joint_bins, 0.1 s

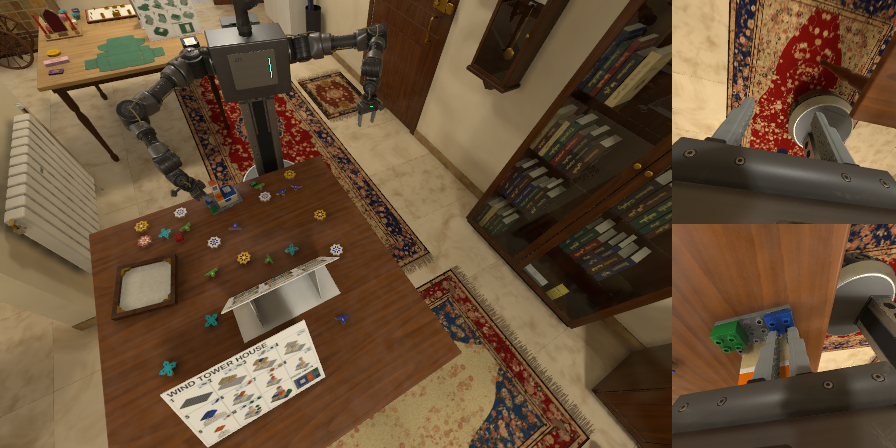R joints 81 51 -108 79 -60 19 15, 511 -384 38, -10 33 -94, -97 -26 1, 12. L joints 124 71 -127 114 -82 8 -42, 407 500 212, 0 0 -100, 14 -99 0, 70. Torso joints 727. Base. Camera 1540 -150 1156, -50 23 -83, 36 93 5

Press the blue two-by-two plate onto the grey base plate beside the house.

128 128 128 128 128 128 128 27 128 128 128 128 128 128 128 162 128 128 128 128
